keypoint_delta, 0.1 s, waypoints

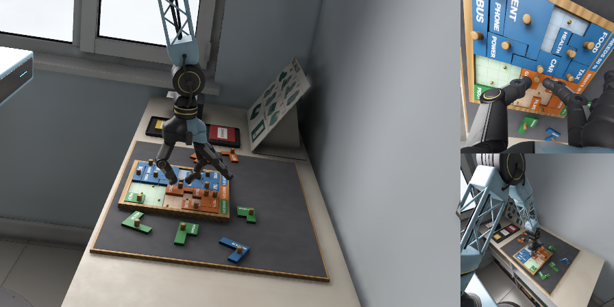R -34 641 1301, 6 100 2, 96 -6 28, 20, tips 0 -23 176, 30 123 158, 0 21 178, -30 124 157. Base. Camera 706, 6 39 92, 99 -15 0

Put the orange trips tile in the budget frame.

R501485504495500498504499501t500500500i500501499m500501501r500500501 B501500500
